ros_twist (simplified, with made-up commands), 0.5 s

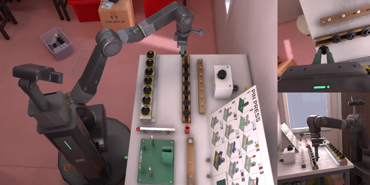R 204 -634 87, 0 0 -100, -93 36 0, 16. Base. Camera -758 -384 1155, 57 1 -82, -13 -99 -11

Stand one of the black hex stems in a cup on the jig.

twist: {linear: {x: 0.039, y: 0.155, z: 0.043}, angular: {x: -0.01, y: 0.01, z: -1.29}}
gripper: {position: 0.000}
cmd_vel: {linear: {x: 0.000, y: 0.000}, angular: {z: 0.000}}
